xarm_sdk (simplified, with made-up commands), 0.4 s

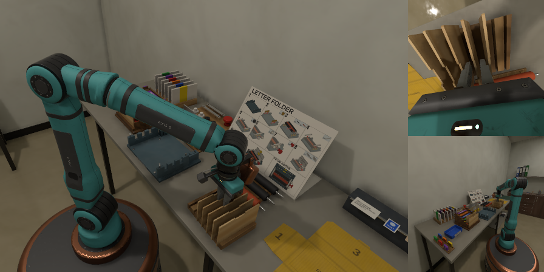R 332 -444 94, 0 0 -100, 15 99 0, 20. Camera -162 -809 802, 58 56 -59, 72 -69 6
arm.set_servo_cartesian([331.6, -444.5, 94.1, 179.7, 0.1, 171.6])
arm.set_gripper_position(152)

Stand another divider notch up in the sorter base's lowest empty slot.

arm.set_servo_cartesian([331.7, -443.8, 93.6, 179.8, 0.2, 171.6])
arm.set_gripper_position(0)
